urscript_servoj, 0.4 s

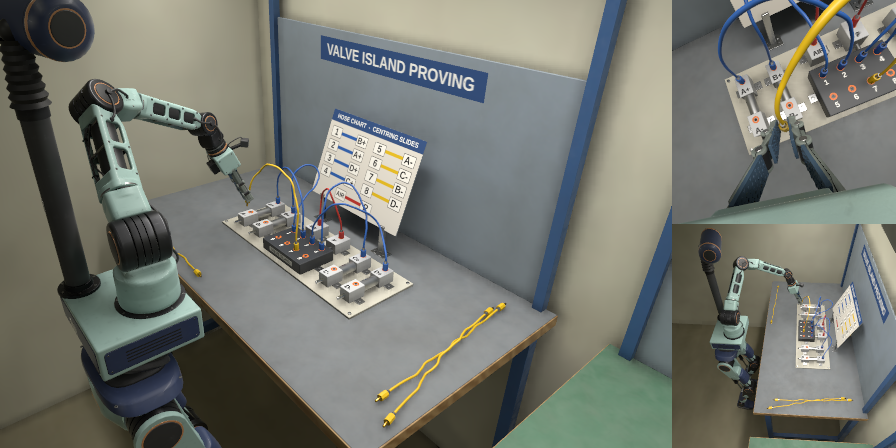R joints -87 52 -58 92 34 41 32, 500 389 157, 42 -5 -91, -13 -99 -1, 15. Torso joints 420. Base. Camera -257 -981 899, 56 67 -48, 77 -63 2
servoj([-1.5120, 0.9032, -1.0168, 1.6139, 0.5890, 0.7228, 0.5616])
rq_move(226)
set_torso([0.420])
set_base([0.000, 0.000, 0.0000])

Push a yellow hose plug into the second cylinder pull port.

servoj([-1.4430, 0.9112, -0.9062, 1.7500, 0.6151, 0.3507, 0.3790])
rq_move(255)
set_base([0.000, 0.000, -0.0001])
